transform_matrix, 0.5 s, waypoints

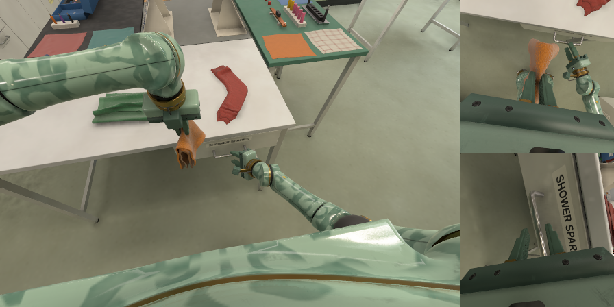R 516 -99 728, 74 43 -52, 57 1 82, 31. L 443 57 1032, 14 0 -99, -6 -100 -1, 9. Base. Head -10 58. Camera 117 -12 1410, 52 -9 -85, -17 -98 0
right matrix: -0.359 0.571 0.738 0.516 0.902 0.010 0.431 -0.099 0.239 0.821 -0.519 0.728; gripper: 0.031
left matrix: 0.988 -0.058 0.143 0.443 -0.058 -0.998 -0.001 0.057 0.142 -0.008 -0.990 1.032; gripper: 0.009
base: 0.000 0.000 0.000
head: -0.174 1.011

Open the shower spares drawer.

right matrix: -0.359 0.573 0.737 0.536 0.903 0.011 0.430 -0.088 0.238 0.820 -0.521 0.714; gripper: 0.028
left matrix: 0.988 -0.058 0.142 0.444 -0.059 -0.998 -0.001 0.057 0.142 -0.007 -0.990 1.032; gripper: 0.004
